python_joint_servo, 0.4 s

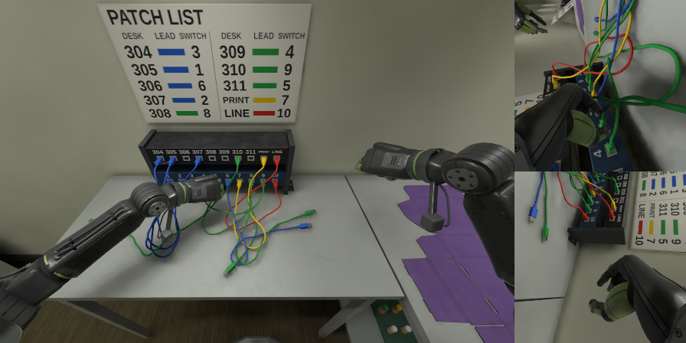R joints 27 52 -2 125 57 -78 -44, 494 -309 1006, 63 -33 -71, 46 89 0, 15, tips 15 26 124, 15 68 125, 6 43 75, -10 40 66, -21 39 60. L joints 35 47 -43 111 54 -38 -63, 549 143 882, 82 -1 -57, 0 100 -1, 8, tips 16 -31 124, 16 -63 126, 7 -44 68, -10 -40 63, -21 -38 56. Torso joints 375. Base. Head 0 42. Camera 106 -1 1351, 75 0 -67, 0 -100 0
right.servo_j([0.463, 0.905, -0.036, 2.184, 1.000, -1.360, -0.767])
right.gripper.move(0.015)
right.move_thumb(0.015, 0.026, 0.124)
right.move_index(0.015, 0.068, 0.125)
right.move_middle(0.006, 0.043, 0.075)
right.move_ring(-0.010, 0.040, 0.066)
right.move_little(-0.021, 0.039, 0.060)
left.servo_j([0.607, 0.824, -0.754, 1.935, 0.949, -0.667, -1.096])
left.gripper.move(0.008)
left.move_thumb(0.016, -0.031, 0.124)
left.move_index(0.016, -0.063, 0.126)
left.move_middle(0.007, -0.044, 0.068)
left.move_ring(-0.010, -0.040, 0.063)
left.move_little(-0.021, -0.038, 0.056)
torso.move(0.375)
base.move(0.000, 0.000, 0.000)
head.move(0.000, 0.726)

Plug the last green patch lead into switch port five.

right.servo_j([0.462, 0.906, -0.035, 2.185, 1.000, -1.360, -0.766])
right.move_ring(-0.010, 0.041, 0.066)
right.move_little(-0.021, 0.039, 0.059)
left.servo_j([0.608, 0.823, -0.755, 1.936, 0.947, -0.669, -1.094])
left.gripper.move(0.001)
left.move_thumb(0.015, -0.035, 0.124)
left.move_index(0.016, -0.057, 0.126)
left.move_middle(0.006, -0.044, 0.074)
left.move_ring(-0.010, -0.041, 0.065)
left.move_little(-0.021, -0.039, 0.060)
